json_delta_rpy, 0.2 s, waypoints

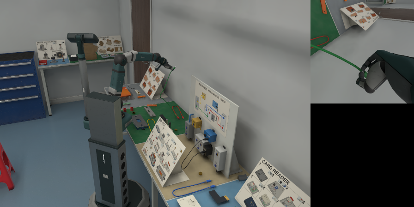R 600 -273 1290, 30 -77 -56, 87 46 -18, 0, tips 17 36 105, 19 53 108, 7 45 63. Base. Camera -1511 -1055 2063, 82 37 -44, 41 -91 0

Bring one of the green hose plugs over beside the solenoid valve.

{"arm": {"position": {"x": 6.4, "y": -7.1, "z": 53.1}, "rotation": {"roll": 0.7, "pitch": -0.5, "yaw": -0.8}, "thumb": {"thumb_x": 4.0, "thumb_y": 22.0, "thumb_z": -14.0}, "index": {"index_x": 5.0, "index_y": -21.0, "index_z": -17.0}, "middle": {"middle_x": 0.0, "middle_y": 0.0, "middle_z": 0.1}}}
